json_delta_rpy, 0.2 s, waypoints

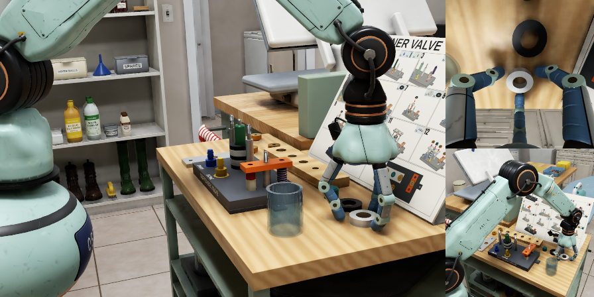R 515 -185 15, 0 0 -100, 92 -39 0, 55, tips 0 -35 146, 31 17 147, -31 18 147. Base. Camera 174 -890 340, 16 95 -26, 98 -19 -5

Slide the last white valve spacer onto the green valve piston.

{"arm": {"position": {"x": 0.2, "y": -0.1, "z": -0.3}, "grip": 0.22, "thumb": {"thumb_x": 0.0, "thumb_y": 11.0, "thumb_z": 0.0}, "index": {"index_x": -11.0, "index_y": -5.0, "index_z": 0.0}, "middle": {"middle_x": 11.0, "middle_y": -6.0, "middle_z": 0.0}}, "base": {"forward": -0.2, "left": 0.0, "turn_left": 0.0}}
